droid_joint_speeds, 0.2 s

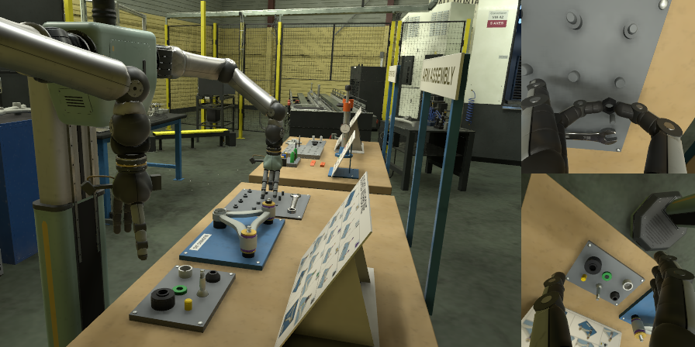R joints 116 74 -132 127 -72 -4 5, 375 -369 149, -1 0 -100, -71 71 1, 126, tips 0 -75 145, 23 74 147, 0 74 147, -23 74 147. L joints 85 72 -118 91 -59 -2 27, 434 504 27, -1 0 -100, -14 99 1, 14, tips 0 18 128, 23 -92 138, 0 -14 130, -23 -93 137. Torso joints 857. Base. Camera 856 -1073 499, -28 93 -24, 96 29 3

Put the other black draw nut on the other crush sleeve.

[0.00, -0.01, 0.00, -0.01, 0.00, 0.00, 0.00, 0.00, 0.000, 0.000, 0.000, 0.000, 0.000, 0.000, 0.000, 0.000, 0.000, 0.000, 0.000, 0.000, 0.27, 0.08, 0.23, 0.40, -0.51, -0.07, 0.38, 1.00, 0.000, 0.000, 0.000, 0.000, 0.000, 0.000, 0.000, 0.000, 0.000, 0.000, 0.009, 0.005, 0.000, 0.000, 0.000, 0.00]
